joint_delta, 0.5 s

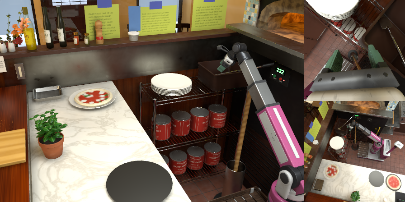R joints 0 128 137 138 16 -96 137, 677 49 1271, 51 27 -81, 69 -69 21, 70. Camera -897 1182 1989, 82 -33 -47, -36 -93 1

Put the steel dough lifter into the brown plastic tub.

done
